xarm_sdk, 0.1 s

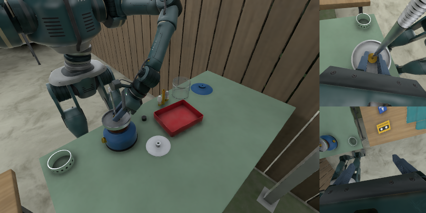R 322 -446 454, 0 0 -100, 0 -100 0, 110. L 407 -17 144, -31 -59 -74, -88 47 0, 25. Base. Camera 857 -179 570, -58 50 -65, 65 76 0
right.set_servo_cartesian([322.3, -445.6, 453.7, 180.0, 0.0, 0.0])
right.set_gripper_position(850)
left.set_servo_cartesian([407.2, -17.3, 143.5, -179.8, -42.1, -118.1])
left.set_gripper_position(194)
base.move(0.0, 0.0, 0.0)

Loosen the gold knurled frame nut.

right.set_servo_cartesian([322.5, -446.2, 453.4, 180.0, 0.0, 0.0])
left.set_servo_cartesian([407.6, -19.1, 143.1, -179.8, -42.1, -94.8])
left.set_gripper_position(148)
base.move(0.0, -0.1, 0.0)
